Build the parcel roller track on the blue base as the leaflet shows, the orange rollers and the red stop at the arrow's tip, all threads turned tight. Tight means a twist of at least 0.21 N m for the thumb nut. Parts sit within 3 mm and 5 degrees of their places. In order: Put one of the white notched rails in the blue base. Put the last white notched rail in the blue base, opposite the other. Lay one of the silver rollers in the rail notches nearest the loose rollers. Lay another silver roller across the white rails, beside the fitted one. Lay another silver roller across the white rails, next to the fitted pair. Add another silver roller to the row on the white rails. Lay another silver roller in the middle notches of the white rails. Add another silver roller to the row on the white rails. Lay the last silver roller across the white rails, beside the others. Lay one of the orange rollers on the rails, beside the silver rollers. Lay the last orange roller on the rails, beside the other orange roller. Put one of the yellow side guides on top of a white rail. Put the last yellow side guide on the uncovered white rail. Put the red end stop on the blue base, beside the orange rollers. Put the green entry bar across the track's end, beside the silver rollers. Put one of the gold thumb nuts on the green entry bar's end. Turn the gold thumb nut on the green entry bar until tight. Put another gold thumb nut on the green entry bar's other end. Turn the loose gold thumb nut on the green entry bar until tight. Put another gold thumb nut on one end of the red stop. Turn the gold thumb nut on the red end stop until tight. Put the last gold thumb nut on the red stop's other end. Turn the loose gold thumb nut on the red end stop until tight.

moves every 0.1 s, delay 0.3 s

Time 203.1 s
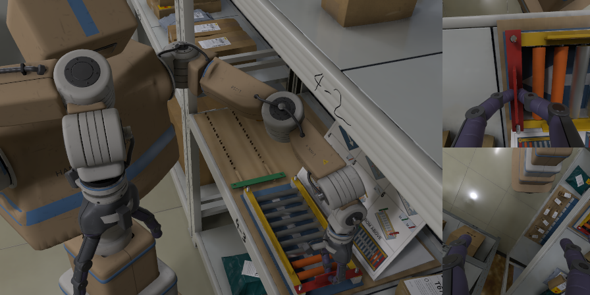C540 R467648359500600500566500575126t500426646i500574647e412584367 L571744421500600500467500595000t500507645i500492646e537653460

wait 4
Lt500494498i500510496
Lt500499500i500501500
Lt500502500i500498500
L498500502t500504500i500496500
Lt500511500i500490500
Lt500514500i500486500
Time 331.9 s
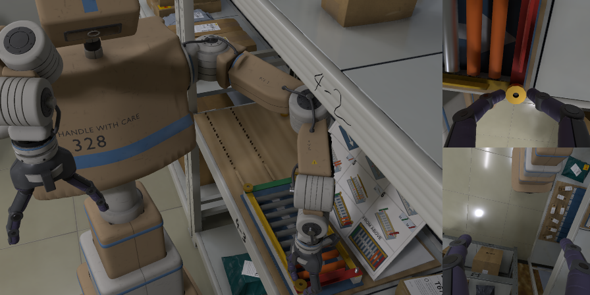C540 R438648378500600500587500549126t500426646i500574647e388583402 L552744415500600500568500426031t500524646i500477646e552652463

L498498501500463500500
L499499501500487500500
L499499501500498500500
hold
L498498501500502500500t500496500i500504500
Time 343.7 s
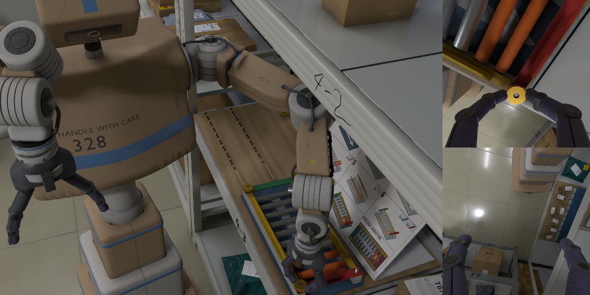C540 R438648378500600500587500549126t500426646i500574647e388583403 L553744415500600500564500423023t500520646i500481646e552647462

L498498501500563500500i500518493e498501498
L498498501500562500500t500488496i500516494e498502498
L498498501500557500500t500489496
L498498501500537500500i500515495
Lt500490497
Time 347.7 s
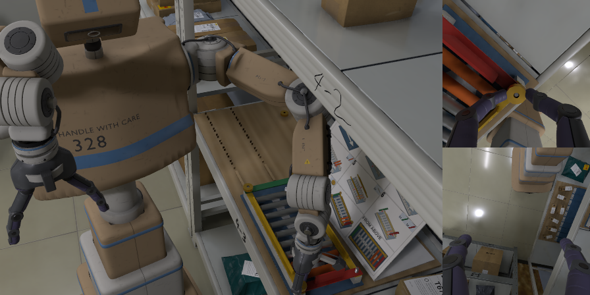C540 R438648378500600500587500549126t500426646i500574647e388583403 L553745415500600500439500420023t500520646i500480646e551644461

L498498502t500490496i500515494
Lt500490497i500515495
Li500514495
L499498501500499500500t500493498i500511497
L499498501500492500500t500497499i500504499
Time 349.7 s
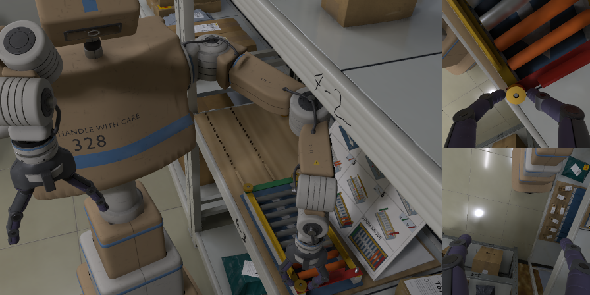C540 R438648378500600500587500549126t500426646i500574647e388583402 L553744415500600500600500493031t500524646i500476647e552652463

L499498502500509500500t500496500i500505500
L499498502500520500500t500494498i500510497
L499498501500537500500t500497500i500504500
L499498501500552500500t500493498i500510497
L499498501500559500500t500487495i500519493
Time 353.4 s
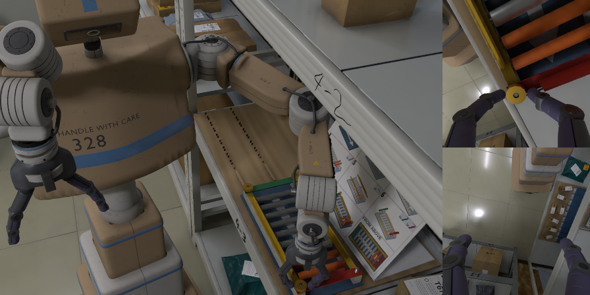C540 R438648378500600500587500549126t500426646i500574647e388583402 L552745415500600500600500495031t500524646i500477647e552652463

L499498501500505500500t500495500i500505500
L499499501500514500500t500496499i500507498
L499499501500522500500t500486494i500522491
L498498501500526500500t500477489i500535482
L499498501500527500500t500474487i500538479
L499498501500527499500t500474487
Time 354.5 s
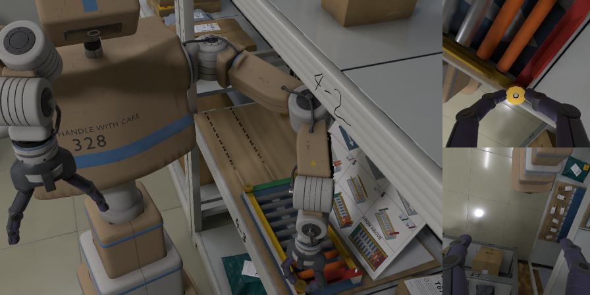C540 R438648378500600500587500549126t500426646i500574647e388583402 L553745415500600500578500437022t500519645i500481646e552649463

L499497502500527500500
L499497502500526500500
L499498502500527500500
L499498502500527500500
L499497502500527500500
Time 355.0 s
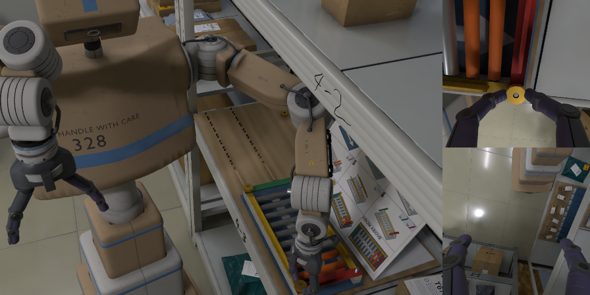C540 R438648378500600500587500549126t500426646i500574647e388583402 L553745415500600500543500410022t500519645i500481646e551647462

L499497502500527500500
L499498502499527499500
L499498502499527499500
L499497502500528500500
L499497502500526500500e499501498
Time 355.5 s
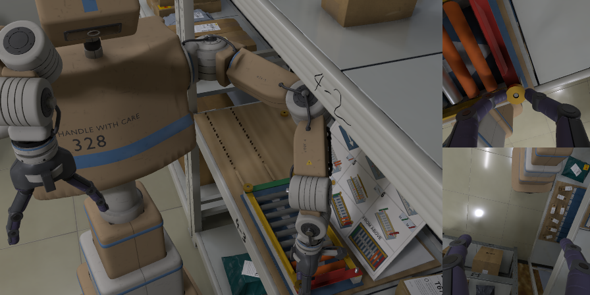C540 R438648378500600500587500549126t500426646i500574647e388583402 L553745415500600500496500400022t500519645i500481646e551645461

L499498502500520500500
L499498502500514500500
L499498501500497500500
hold
hold
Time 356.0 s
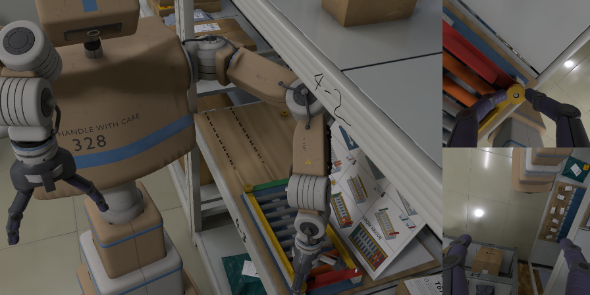C540 R438648378500600500587500549126t500426646i500574647e388583402 L553745415500600500451500413022t500519646i500481646e551644461

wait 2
Lt500481492i500528488
Lt500494498i500509497
Lt500501500i500499500
Lt500503500i500497500
Lt500505500i500495500
Lt500507500i500493500
Li500495500
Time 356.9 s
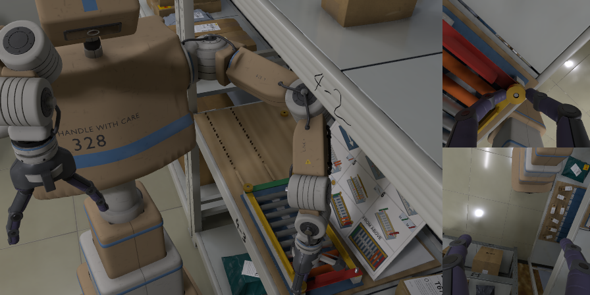C540 R438648378500600500587500549126t500426646i500574647e388583402 L553745415500600500456500410027t500522646i500478646e551644461

Lt500503500
L499496502
L499488503
L499480507500499500500
L500478521500496500500
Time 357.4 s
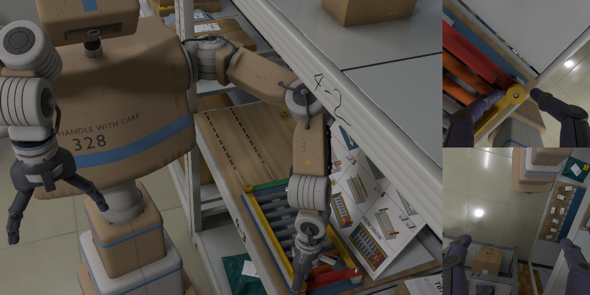C540 R438648378500600500587500549126t500426646i500574647e388583402 L553745415500600500456500410039t500528646i500472646e551644461

L501481536500493500500
L502488552500489500500
L502495562500487500500
L503498568501486500500
L502499568501486501500
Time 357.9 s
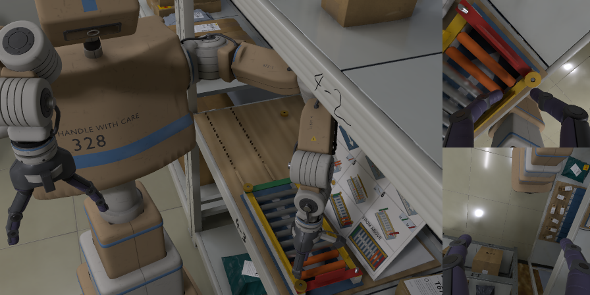C540 R438648378500600500587500549126t500426646i500574647e388583402 L553736428501600499465499406039t500528646i500472646e560637475

L502499567501487501500
L502499568501486500500
L503499568501486500500
L502499567501487501500
L502499567501487501500
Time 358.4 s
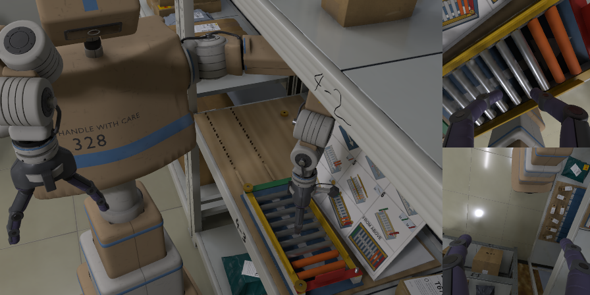C540 R438648378500600500587500549126t500426646i500574647e388583402 L555736464501600499489499401039t500528646i500472646e569639509

L501499566501486500500
L501499565501486500500e467514569
L502500566501486500500e460502564
L503500568501486500500e456487557
L503500567501486500500e455475545
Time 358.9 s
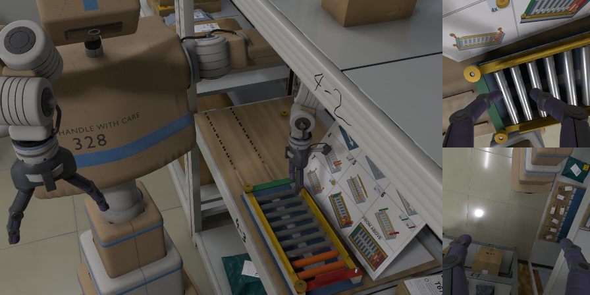C540 R438648378500600500587500549126t500426646i500574647e388583402 L555736499500600499514499401039t500528646i500472646e557648548

L503500567501486499500e455473537
L504501568501487499500e454482531
L503502566501487499500e458490524
L502504568501486500500e462493519
L502505568500486500500e466497515
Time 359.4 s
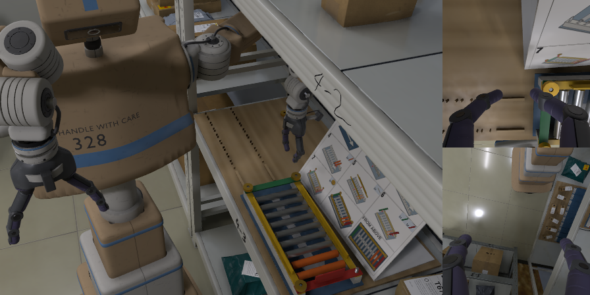C540 R438648378500600500587500549126t500426646i500574647e389583402 L557737534500600500538500408040t500528646i500472646e533638572

L502506566500486499500
L502506566501486499500
L502506567501486500500
L502506563501487500500e499508501
L502506559501488499500e503511500
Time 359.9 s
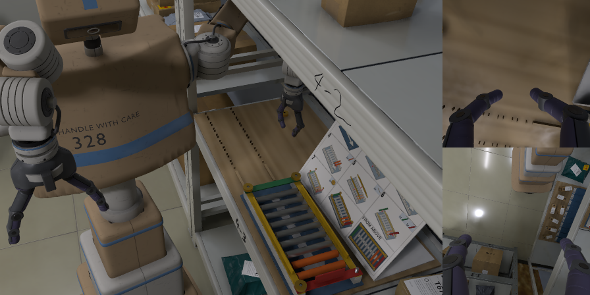C540 R438648378500600500587500549126t500426646i500574647e389583402 L559740570500600500561500420040t500528646i500472646e517637579

L502505553501489499500e508513498
L502504544501491500500
L501503535501492500500
L501502527501494499500
L501500518501496499500
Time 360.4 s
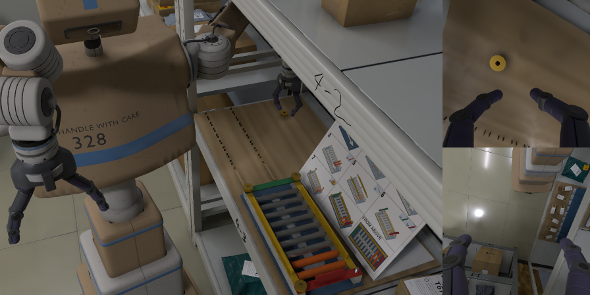C540 R438648378500600500587500549126t500426646i500574647e389583402 L560744599500600500576500435040t500528646i500472646e520642578

L500499511
hold
hold
hold
hold
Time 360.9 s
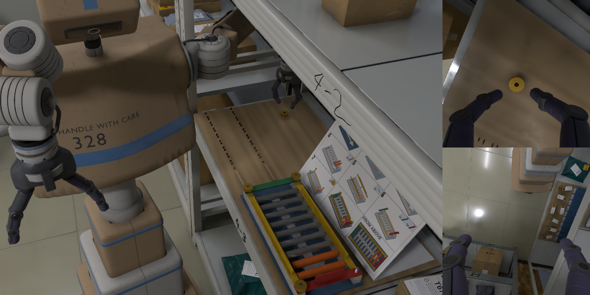C540 R438648378500600500587500549126t500426646i500574647e389583402 L560745608500600500580500440040t500528646i500472646e524645577

hold
L498499500
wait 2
L499500499
L499505498500499500500
L500512498
L500518499
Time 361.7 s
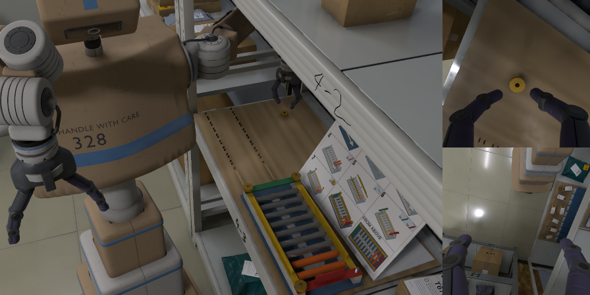C540 R438648378500600500587500549126t500426646i500574647e389583402 L560745608500600500580500440040t500528646i500472646e523645577

L500519499
L499515499500500500500
L499509499
L498503500
hold
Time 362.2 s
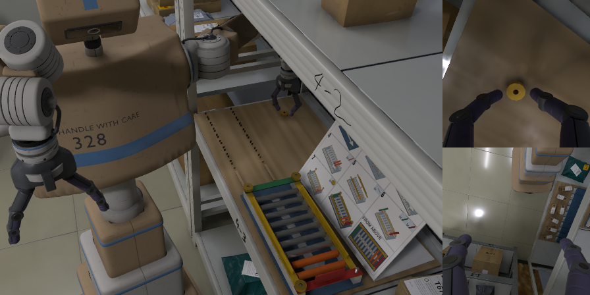C540 R438648378500600500587500549126t500426646i500574647e389583402 L560754608500600500580500441040t500528646i500472646e526652575

hold
hold
Lt500495500i500505500
hold
Lt500495500
Lt500495500i500505500
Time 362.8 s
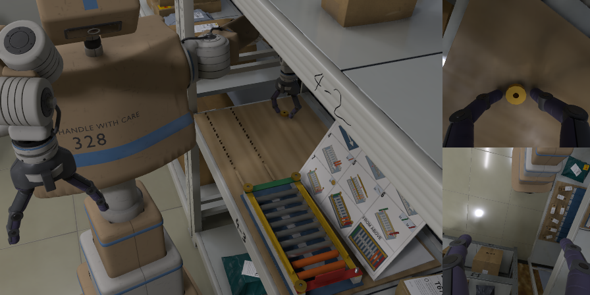C540 R438648378500600500587500549126t500426646i500574647e389583402 L560755608500600500580500441038t500527646i500473646e526653575

Lt500495500i500505500
Lt500495500i500505500
Lt500498499i500503499
Lt500495498i500509497
L499499500t500491496i500515494
Lt500489496i500516494
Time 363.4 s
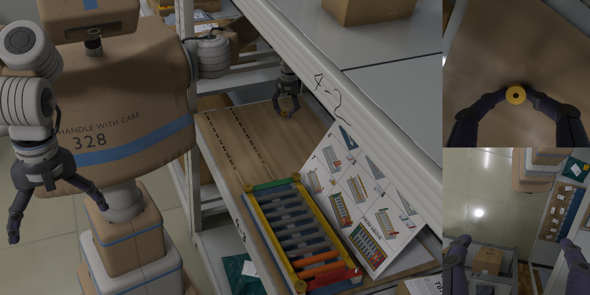C540 R438648378500600500587500549126t500426646i500574647e389583402 L560755608500600500580500441024t500520646i500479647e526653575

Lt500489496
hold
L499495499
L498490499
L498481500e495491504
L499471500
L497465491499499500500
L496462476499497500500
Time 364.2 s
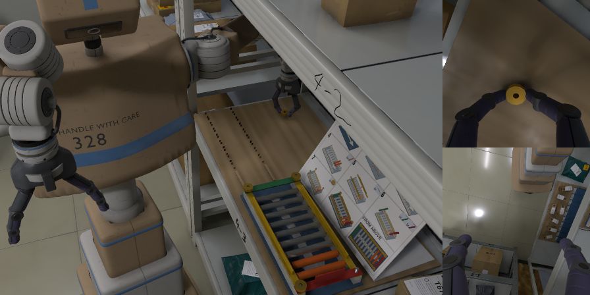C540 R438648378500600500587500549126t500426646i500574647e389583402 L560753607500600500580500441023t500520645i500480646e525651576

L495469459499496500500
L495484445499495500500
L495496438499494500500
L496499434499494500500e501493499
L494499433499494500500e512488495
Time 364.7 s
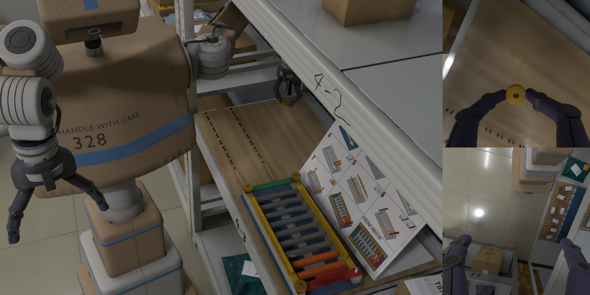C540 R438648378500600500587500549126t500426646i500574647e389583402 L559737595500600501583500444023t500519645i500480646e514638580

L493499432499494501500e516494495
L493499433499494500500
L496499433499494500500
L498499434499494500500
L501499434499494501500e544514479
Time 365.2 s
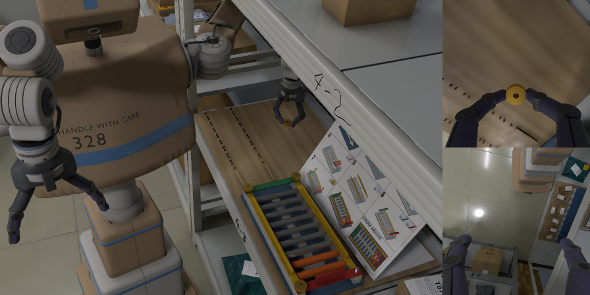C540 R438648378500600500587500549126t500426646i500574647e389583402 L558737561500600501588500453023t500519645i500480646e519636578

L504498434499494501500
L507498436499494500500
L509498435499493500500
L511498437499493500500
L514498437499494500500
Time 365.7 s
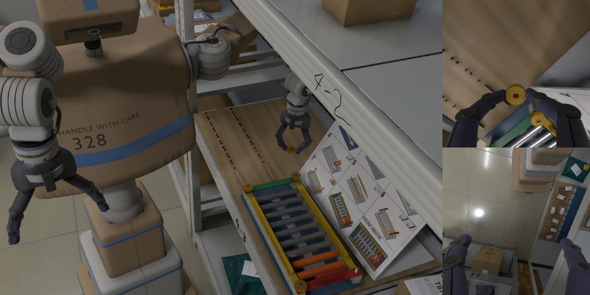C540 R438648378500600500587500549126t500426646i500574647e389584402 L559737526500600501593500463023t500519645i500480646e542641565

L516498437499494500500
L517498438500494500500
L518498438500494500500e524505438
L519498437500494499500e518501436
L519498437499494499500
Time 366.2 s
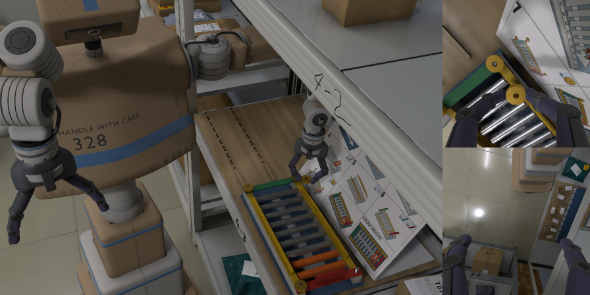C540 R438648378500600500587500549126t500426646i500574647e388583402 L567737493499600500596501474023t500519645i500480646e563646538

L518498439499494499500
L517498439499494499500e500499435
L517498439500495499500e493497430
L517497442500495499500e486499431
L516498447499495499500e480503434
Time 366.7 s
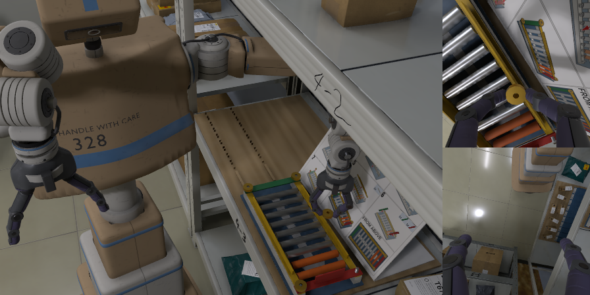C540 R438648378500600500587500549126t500426646i500574647e388583402 L578737460499600500599501485023t500519645i500480646e569647504

L514501455499495499500
L511503464500496498500
L507507475500497499500e458522443
L505506481499499498500
L504503488
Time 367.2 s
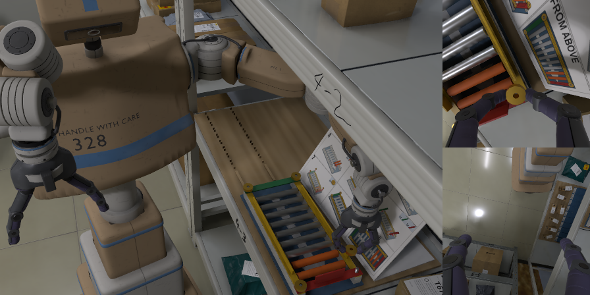C540 R438648378500600500587500549126t500426646i500574647e388583402 L587738431498600500600502494023t500519645i500480646e557649470

L501503496
L499502501
hold
hold
hold
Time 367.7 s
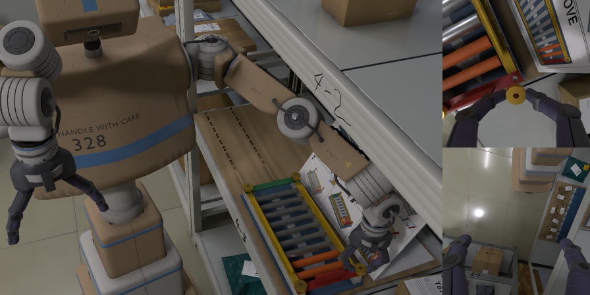C540 R438648378500600500587500549126t500426646i500574647e388583402 L590741424500600500600500496023t500519645i500480646e547655458

hold
hold
L497498505
L497498507
L497498509
L496498509501500500500
